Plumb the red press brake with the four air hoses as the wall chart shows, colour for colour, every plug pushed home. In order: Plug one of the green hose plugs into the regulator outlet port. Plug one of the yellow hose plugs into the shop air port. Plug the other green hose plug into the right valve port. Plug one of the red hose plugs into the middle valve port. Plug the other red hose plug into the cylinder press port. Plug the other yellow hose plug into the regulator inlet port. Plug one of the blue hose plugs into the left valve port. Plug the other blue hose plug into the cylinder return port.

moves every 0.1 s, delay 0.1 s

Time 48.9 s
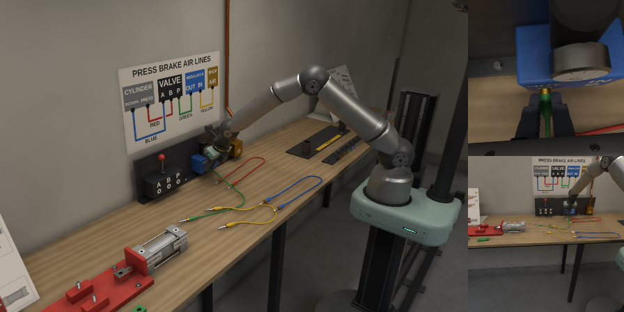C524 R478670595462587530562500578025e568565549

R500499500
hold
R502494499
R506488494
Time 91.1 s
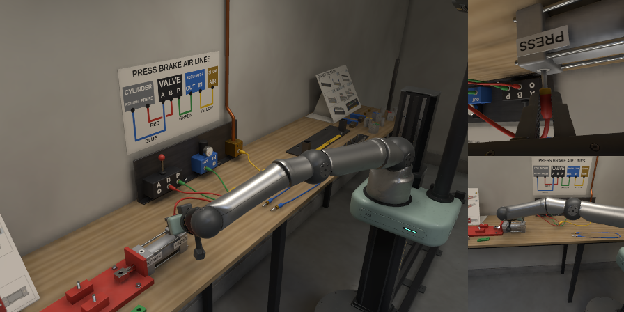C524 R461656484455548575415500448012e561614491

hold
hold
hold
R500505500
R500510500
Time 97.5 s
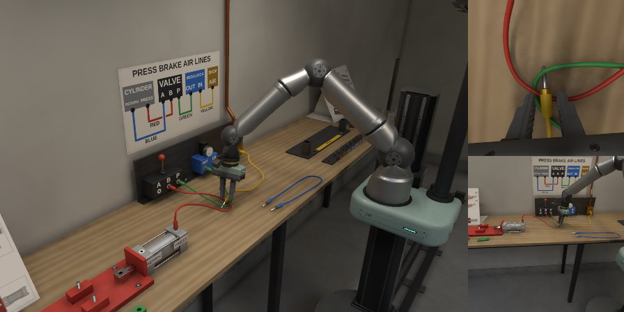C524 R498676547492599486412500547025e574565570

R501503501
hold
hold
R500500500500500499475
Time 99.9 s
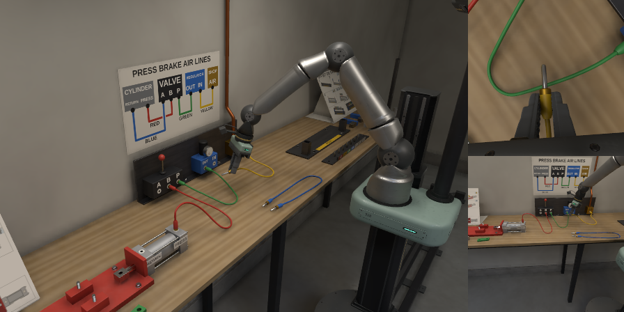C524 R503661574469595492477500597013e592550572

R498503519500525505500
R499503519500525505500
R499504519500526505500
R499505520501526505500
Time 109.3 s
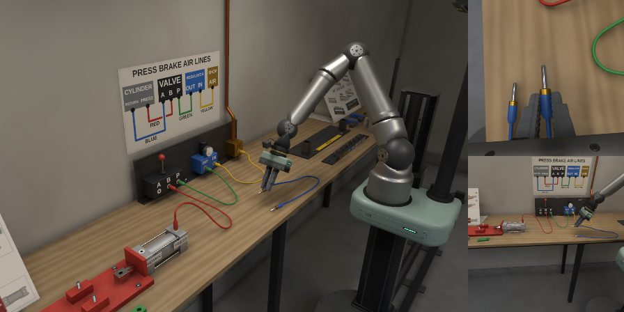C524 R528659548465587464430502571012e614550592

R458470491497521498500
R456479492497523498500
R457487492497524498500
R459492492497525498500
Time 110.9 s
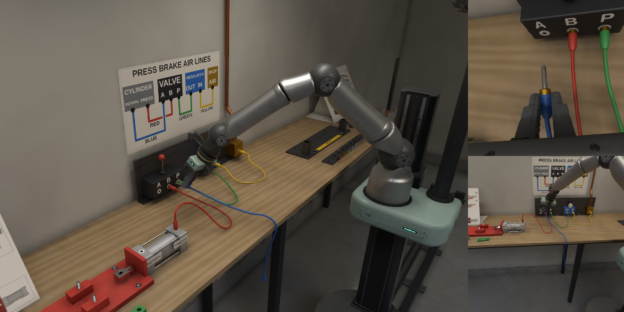C524 R458660536448585511555523580012e566568529

R475524509500505501500e479531502
R483515510
R490508507
R496503503500500501500
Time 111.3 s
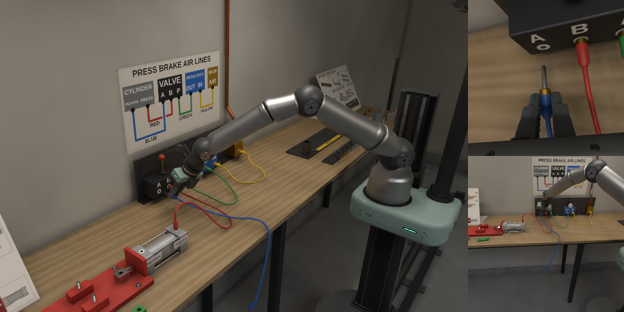C524 R449669539449585514561524576012e559578530

hold
hold
hold
hold
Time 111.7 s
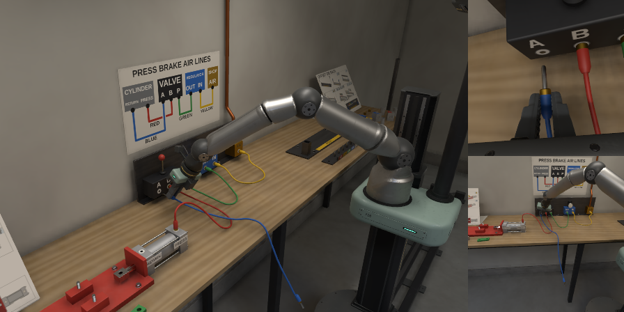C524 R448669539448584514560524576012e559579530

hold
hold
hold
R495499504
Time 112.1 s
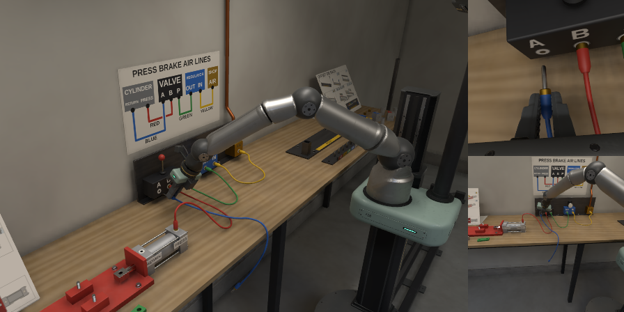C524 R448669539448584514560524576012e559578530

R491498508
R491500508
R492502506
R493502504
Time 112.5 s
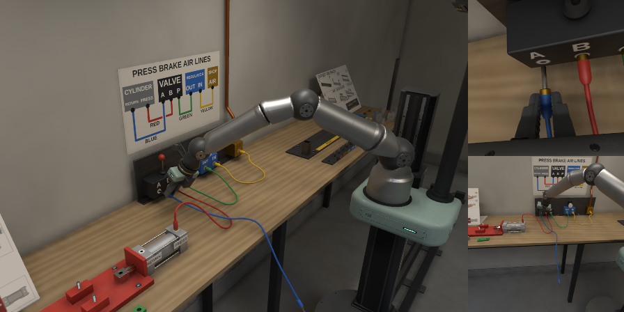C524 R445669542448584514560524576012e557582533

R494500504
R496500504500500500500
R498500501
hold
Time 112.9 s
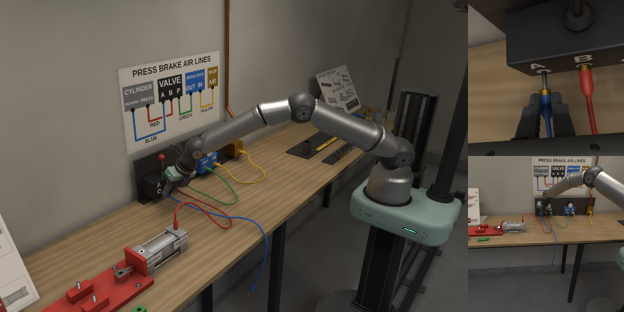C524 R443670543448584514560524576012e556583534

hold
R500500500
R499500501
R495500503
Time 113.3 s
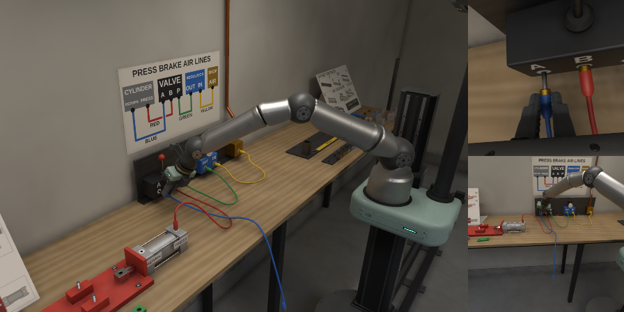C524 R443669543448584514561524576012e556584534

R492500506
R489499508
R486499511
R486499510
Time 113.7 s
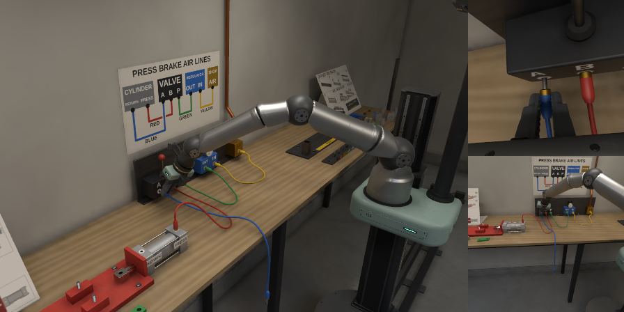C524 R441670545450585514561524576012e554587536

R485500511
R486500511
R491500507
hold
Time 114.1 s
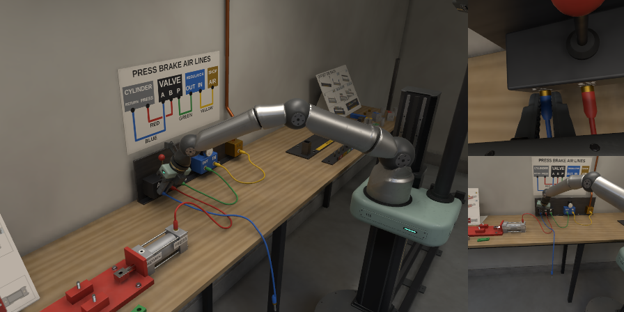C524 R439669547450586514561524576012e553590537

hold
hold
hold
R496500503
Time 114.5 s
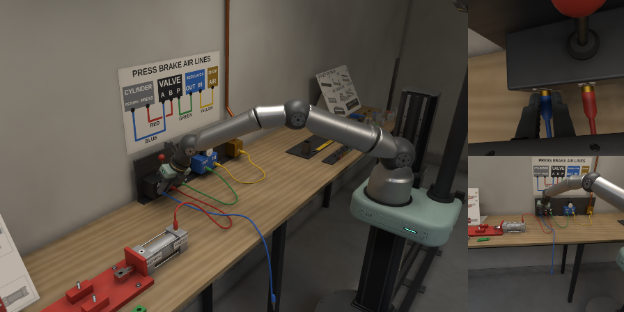C524 R439669547450586513561524576012e553590537

R500500500
R501500499
hold
hold
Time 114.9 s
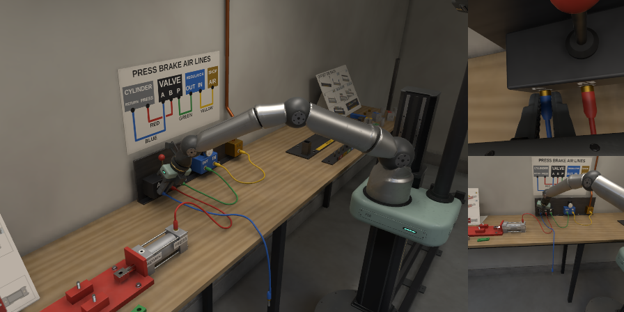C524 R439670547448584514560524576012e554588536

hold
hold
hold
hold
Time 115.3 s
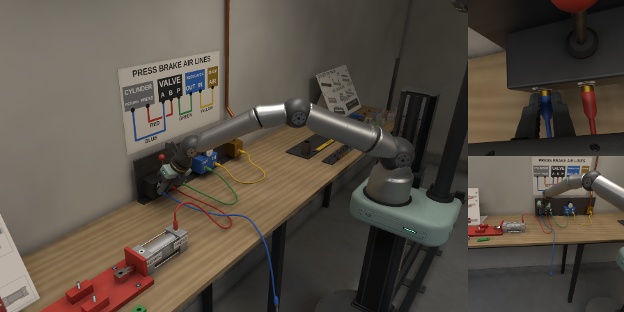C524 R439670547448584514561524576012e554588536

hold
hold
hold
hold
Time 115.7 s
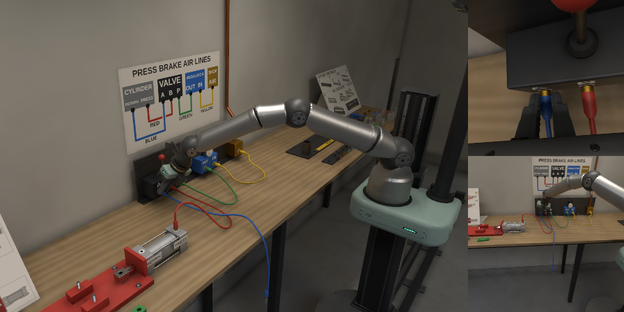C524 R439670547448584514561524576012e554588536

hold
hold
hold
hold
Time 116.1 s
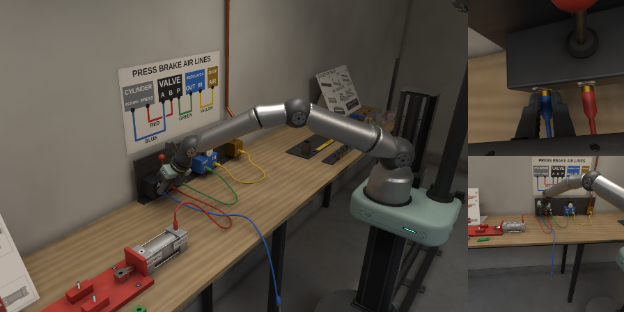C524 R439670547448584514561524576012e554588536

hold
hold
hold
hold
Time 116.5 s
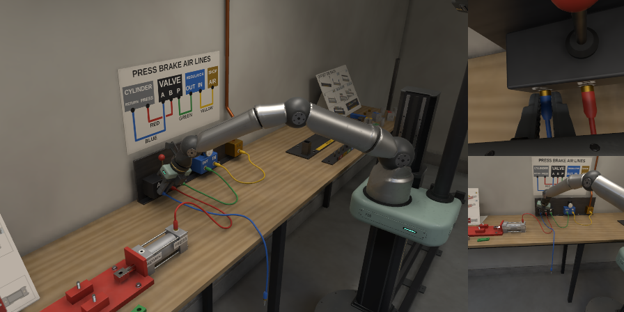C524 R439670547448584514561524576012e554588536

hold
hold
hold
hold
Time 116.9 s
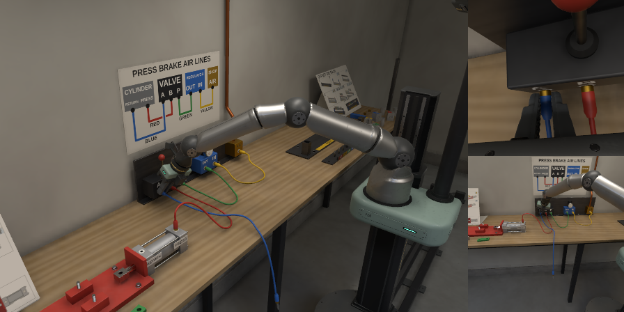C524 R439670547448584514561524576012e554588536

hold
hold
hold
hold
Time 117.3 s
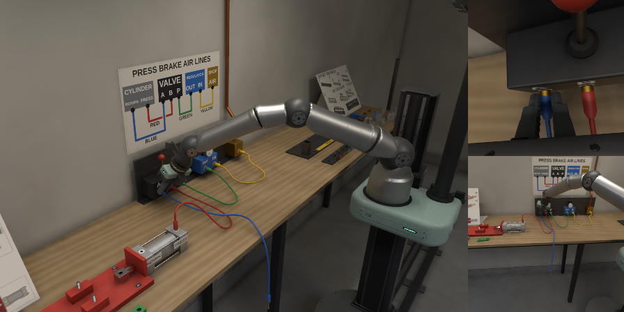C524 R439670547448584514561524576012e554588536

hold
hold
hold
R500499499500500500513
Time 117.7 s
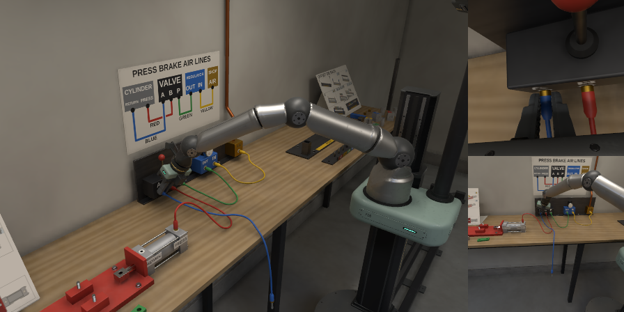C524 R439670547448584514561524576012e554588536

R500499500
hold
hold
R503495499
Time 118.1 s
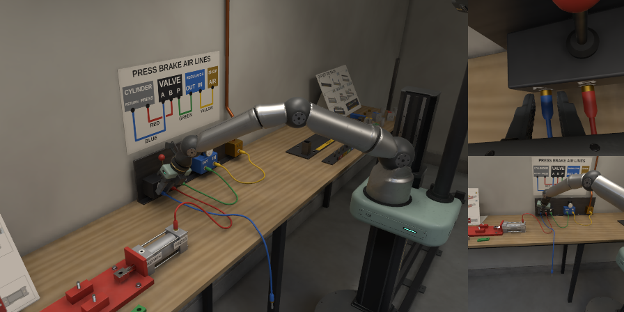C524 R439669547448584514560524576025e554588536

R508488497
R517480492499498499500
R526476485498496498500
R533475477498494497500
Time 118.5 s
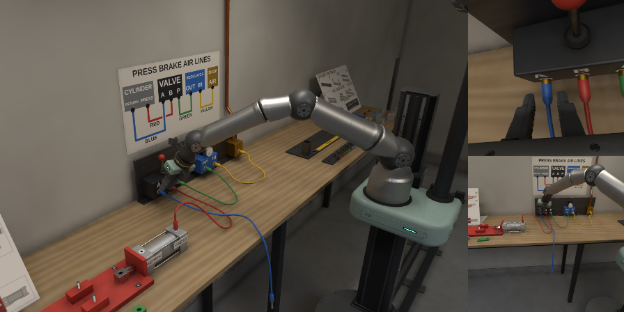C524 R446662543449585512558525577025e560577535

R537479470497491495500
R539482467496490494500
R541483467496489494500
R541484465496488493500
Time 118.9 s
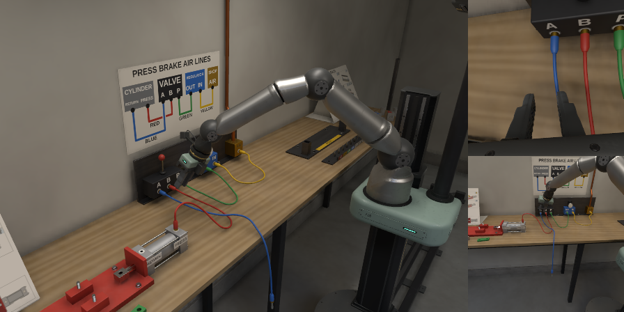C524 R462653529454589500548525584025e571561536

R541486465495486491500
R543488464495483489500e516483515
R544490464495480488500e512488516
R543492465496478486500e507494512
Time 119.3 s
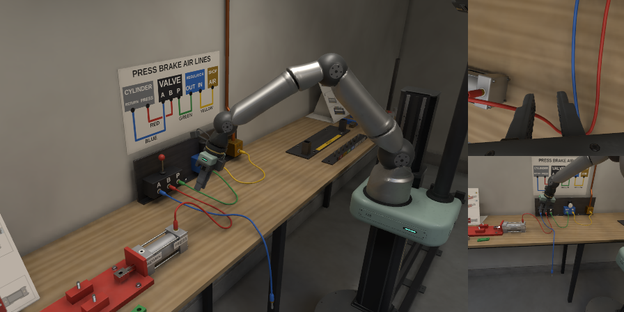C524 R481647514469594484530525592025e579553541

R542493466497476485500
R540494469498475485500
R538496472499475484500
R536498473500476484500
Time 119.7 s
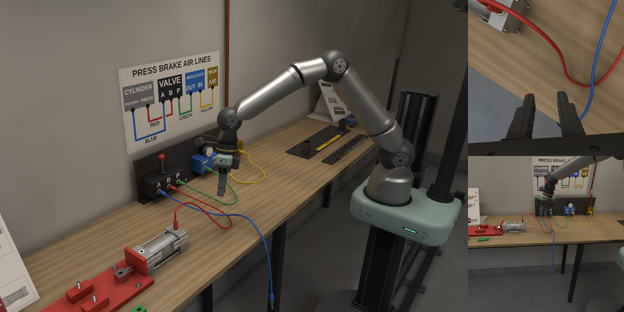C524 R498645500498597476501524597025e579553542

R535499475502476484500
R534499477504475485500
R531499480505475485500
R531500480506476485500
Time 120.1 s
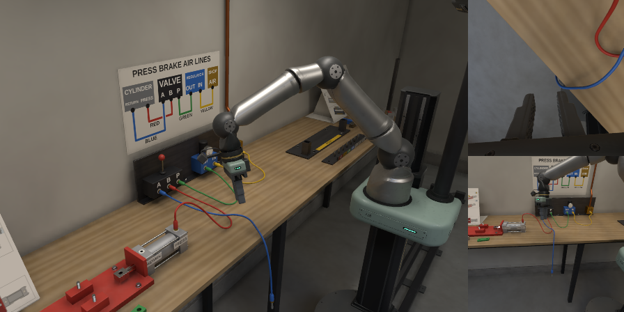C524 R513644490527595485471523593025e574558536

R530502482507476487500
R528504483509476488500
R527507484510476488500
R525513484511475489500e489522471
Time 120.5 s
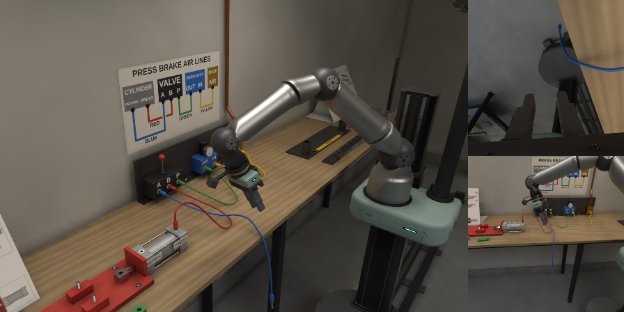C524 R526646482546588510443521579025e569565525

R524517485512475491500
R521525487512476492500
R519533488513476493500
R515541491513478494500
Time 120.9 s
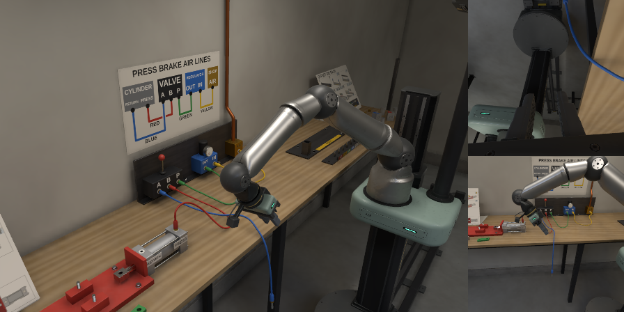C524 R535656476547577544419517556025e565576510

R511546493511480496500
R506549496509483498500
R503550498508486499500
R500552499507489499500e496540479
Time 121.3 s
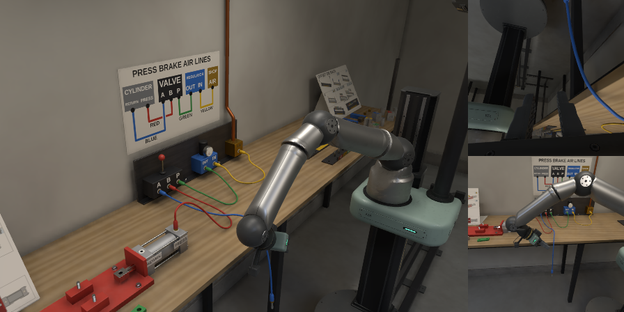C524 R538678474536566566408514536025e564591496

R498552500505491499500e495542483
R497552502504493500500
R496552503504493501500
R496552502504493500500
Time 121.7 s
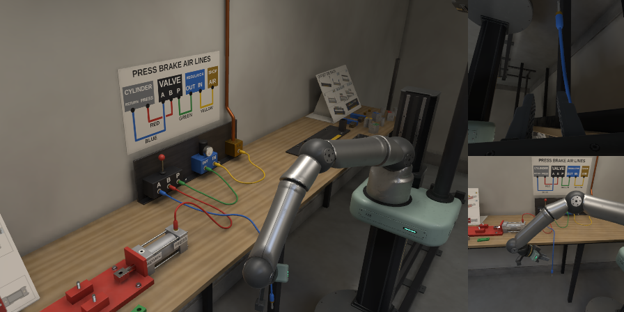C524 R537701474528561575404513526025e563610489

R496552502503493500500
R497549502503493500500
R497543502503494501500
R497532501502496501500
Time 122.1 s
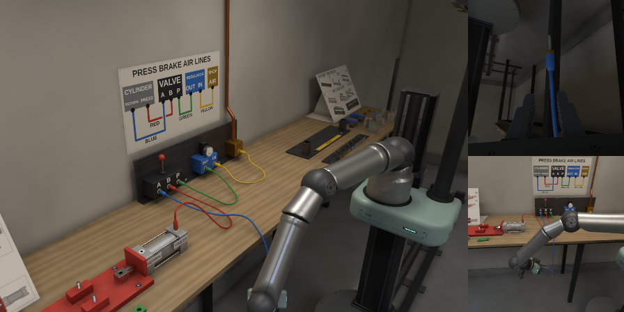C524 R535722475521556580402512517025e566631483

R498520501501497500500
R499509501
hold
hold
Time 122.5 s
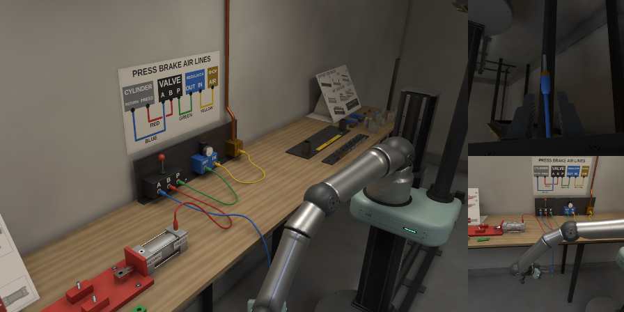C524 R535727476519555581402512514025e567637482

R501505503500500501515
R503511507501500502500
R504518514502500502500e497508506
R505521519502500502500
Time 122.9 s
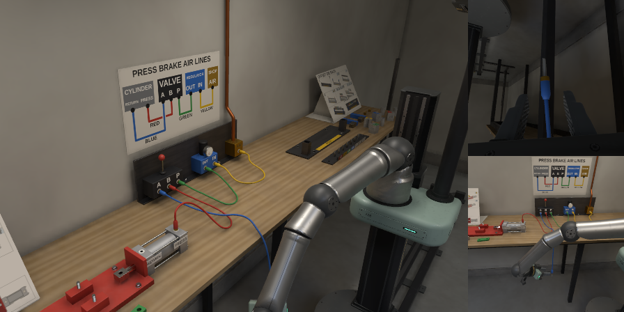C524 R536733480517554582401509515040e567638483

R505517521
R504509518500500501500
R502504514
R501501509
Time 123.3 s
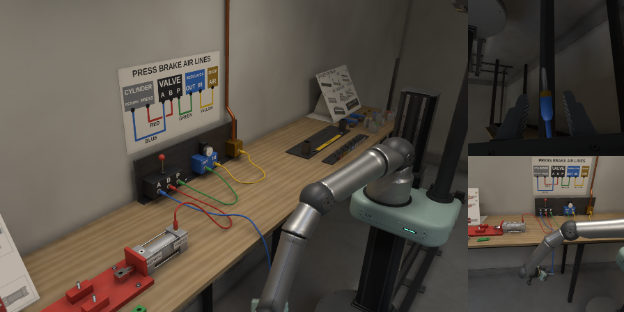C524 R538737487517554583401508515040e564637486

hold
R500500500
hold
R500500500500500500460
hold
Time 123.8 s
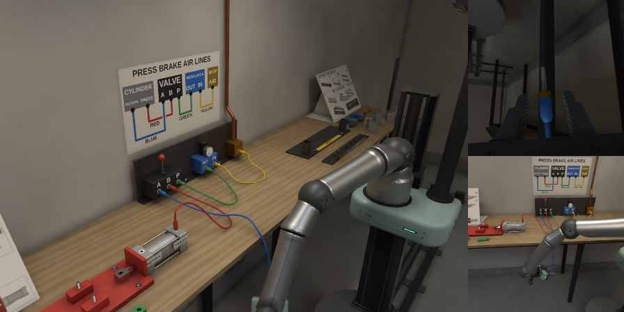C524 R538737488517554583401508515040e564637486

R500500500
hold
hold
hold
R500492500
